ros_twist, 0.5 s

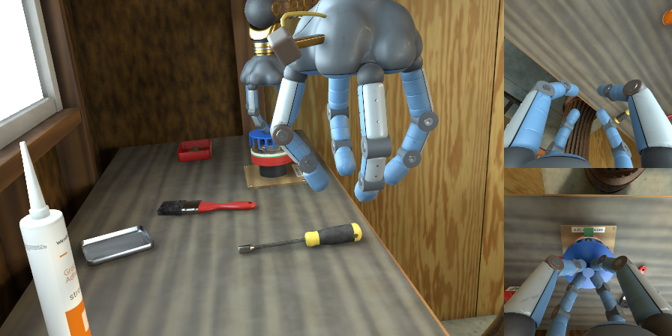R 624 -316 1082, 0 0 -100, 77 63 0, 18, tips 0 -18 178, 19 0 178, 0 19 178, -18 0 177. L 683 409 1205, 0 0 -100, 99 -12 0, 56, tips 0 38 179, 37 0 179, 0 -38 179, -38 0 179. Base. Camera 863 868 1383, -14 -94 -32, -98 18 -9

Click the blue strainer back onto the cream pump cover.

right_twist: {linear: {x: -0.001, y: 0.001, z: -0.022}, angular: {x: 0.00, y: 0.00, z: 0.00}}
right_gripper: {position: 0.003}
right_thumb: {thumb_x: 0.000, thumb_y: 0.014, thumb_z: -0.010}
right_index: {index_x: -0.020, index_y: 0.002, index_z: -0.016}
right_middle: {middle_x: 0.000, middle_y: -0.020, middle_z: -0.016}
right_ring: {ring_x: 0.018, ring_y: 0.000, ring_z: -0.014}
left_twist: {linear: {x: 0.000, y: 0.000, z: 0.000}, angular: {x: 0.00, y: 0.00, z: 0.00}}
left_gripper: {position: 0.056}
left_thumb: {thumb_x: 0.000, thumb_y: 0.000, thumb_z: 0.000}
left_index: {index_x: 0.000, index_y: 0.000, index_z: 0.000}
left_middle: {middle_x: 0.000, middle_y: 0.000, middle_z: 0.000}
left_ring: {ring_x: 0.000, ring_y: 0.000, ring_z: 0.000}
cmd_vel: {linear: {x: 0.000, y: 0.000}, angular: {z: 0.000}}
